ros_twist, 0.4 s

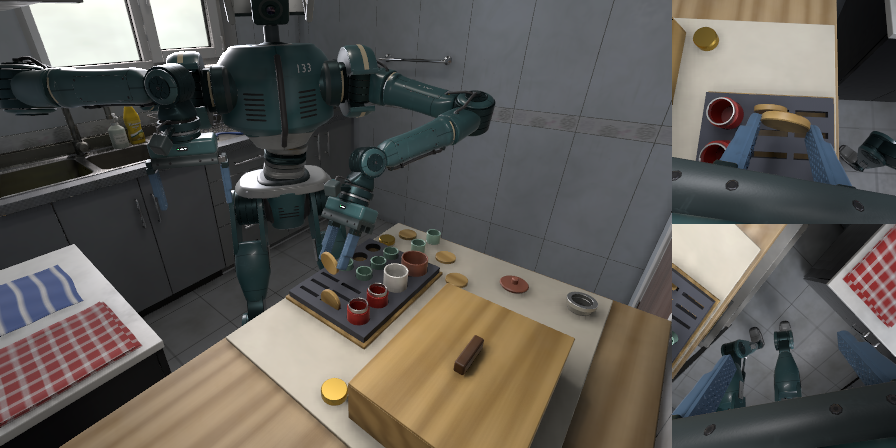R 367 -200 245, 0 0 -100, -1 -100 0, 110. L 448 49 114, 33 -44 -84, -89 -44 -12, 48. Base. Camera 1050 -77 534, -86 19 -48, 23 97 -3

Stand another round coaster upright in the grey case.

right_twist: {linear: {x: 0.000, y: 0.000, z: 0.000}, angular: {x: 0.00, y: 0.00, z: 0.00}}
right_gripper: {position: 0.110}
left_twist: {linear: {x: -0.046, y: -0.095, z: -0.100}, angular: {x: -0.37, y: 0.09, z: 0.30}}
left_gripper: {position: 0.041}
cmd_vel: {linear: {x: 0.000, y: 0.000}, angular: {z: 0.000}}
